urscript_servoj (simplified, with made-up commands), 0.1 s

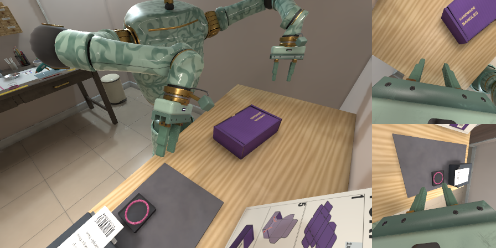R joints 126 46 -115 106 114 -119 72, 557 -341 161, 23 -51 -83, 35 -75 56, 40. L joints 135 54 -124 109 127 -72 14, 531 244 149, 18 -22 -96, -80 -60 -1, 45. Torso joints 228. Base. Camera 830 -464 475, -64 44 -63, 61 79 -7
right: servoj([2.1956, 0.8047, -2.0085, 1.8418, 1.9968, -2.0763, 1.2515])
right: rq_move(163)
left: servoj([2.3638, 0.9380, -2.1645, 1.8941, 2.2138, -1.2644, 0.2472])
left: rq_move(150)
set_torso([0.228])
set_base([0.000, 0.000, 0.0000])

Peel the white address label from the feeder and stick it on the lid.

right: servoj([2.1693, 0.8739, -2.0485, 1.7728, 1.8847, -2.0927, 1.2268])
set_base([0.000, 0.000, 0.0001])
